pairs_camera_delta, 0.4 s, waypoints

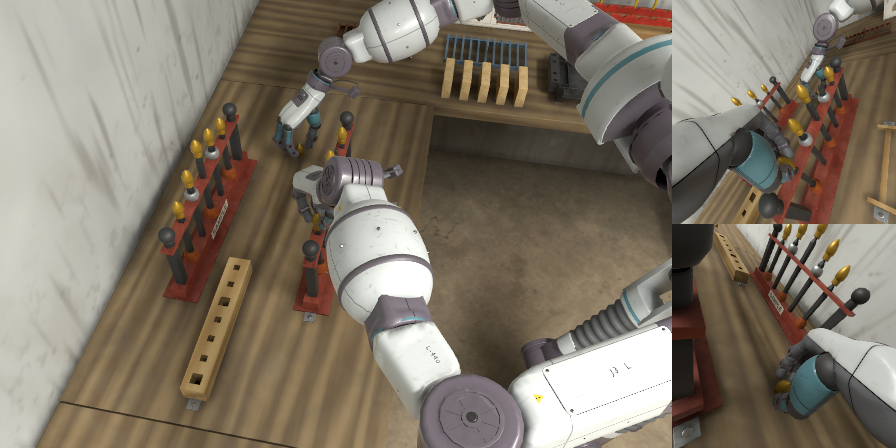R -93 -205 1636, 1 64 77, -88 37 -30, 25, tips 21 35 153, 34 80 154, 9 81 154. L -36 -13 1250, -3 62 79, 62 63 -47, 10, tips 22 -43 152, 34 -72 154, 10 -74 154. Camera 1172, 0 -63 -77

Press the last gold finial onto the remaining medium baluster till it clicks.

R: position x=-2 y=+0 z=+0 rotation rx=+0.0 ry=-0.2 rz=-0.4 grip=-10 thumb thumb_x=+0 thumb_y=+5 thumb_z=+0 index index_x=+0 index_y=-5 index_z=+0 middle middle_x=+0 middle_y=-4 middle_z=+0 | L: position x=+0 y=+2 z=+1 rotation rx=-0.1 ry=+0.5 rz=-0.5 grip=-10 thumb thumb_x=+0 thumb_y=+1 thumb_z=+0 index index_x=+0 index_y=-1 index_z=+0 middle middle_x=+1 middle_y=+0 middle_z=+0
